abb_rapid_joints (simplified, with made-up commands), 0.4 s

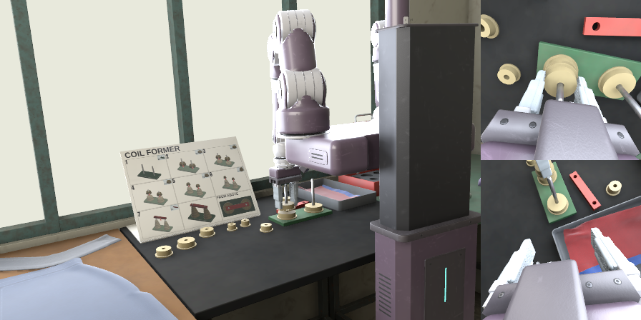R joints 26 51 7 126 -106 -41 -4, 338 -165 148, 6 68 -73, 99 -11 -2, 93. L joints -20 21 68 82 -3 9 28, 338 88 61, 1 1 -100, 9 -100 0, 49. Torso joints 787. Base. Camera -832 747 460, 90 -39 -18, -41 -91 -7
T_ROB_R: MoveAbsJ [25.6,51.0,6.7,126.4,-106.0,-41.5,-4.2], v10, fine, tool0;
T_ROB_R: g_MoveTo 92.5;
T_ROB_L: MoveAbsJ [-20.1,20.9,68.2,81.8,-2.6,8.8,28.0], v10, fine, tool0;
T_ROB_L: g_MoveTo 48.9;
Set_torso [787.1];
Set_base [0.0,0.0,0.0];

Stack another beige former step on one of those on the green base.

T_ROB_R: MoveAbsJ [25.6,51.1,6.7,126.3,-106.0,-41.5,-4.1], v10, fine, tool0;
T_ROB_L: MoveAbsJ [-20.1,22.1,68.4,80.8,-2.7,8.2,28.2], v20, fine, tool0;
T_ROB_L: g_MoveTo 38.9;
